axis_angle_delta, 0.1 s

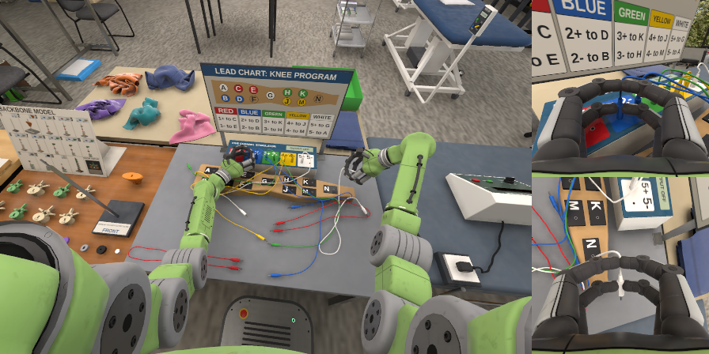R 625 -251 891, 27 46 -85, 96 -14 23, 0, tips 18 -6 130, 18 5 131, -18 10 129, -18 -10 129. L 699 142 874, 87 -50 0, -50 -87 0, 0, tips 18 6 131, 18 -4 131, -18 -10 130, -18 10 130. Base. Camera 106 8 1542, 57 6 -82, 11 -99 0

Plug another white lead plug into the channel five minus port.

right position: 1.7 3.3 1.4; rotation: 0.83 -0.30 -0.48 17.8; thumb: 0.0 1.8 -1.5; index: 0.0 -2.8 -2.4; middle: 0.0 -2.6 -1.9; ring: 0.0 2.5 -1.9
left position: 0.0 0.0 0.0; rotation: -0.73 0.52 0.44 0.1; thumb: 0.0 -1.8 -1.5; index: 0.0 2.8 -2.4; middle: 0.0 2.7 -2.0; ring: 0.0 -2.6 -2.0
base: 0.0 0.0 0.0
